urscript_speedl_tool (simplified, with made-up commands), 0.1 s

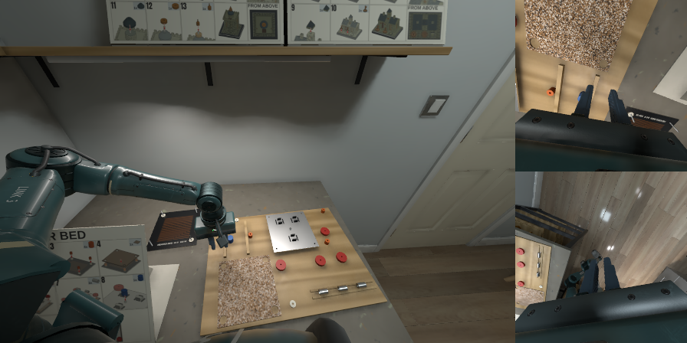R 526 310 -2, 1 100 0, 65 -1 -76, 12. L -123 514 319, -1 100 0, -98 -1 -21, 29. Base. Camera 593, 0 58 82, 100 0 0

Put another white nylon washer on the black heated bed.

right: speedl(in_tool([0.000, 0.000, 0.000, 0.00, 0.00, 0.00]), a=5)
right: rq_move(228)
left: speedl(in_tool([0.165, -0.172, 0.001, 0.00, 0.00, 0.00]), a=5)
left: rq_move(189)
set_base([0.000, 0.000, 0.00])
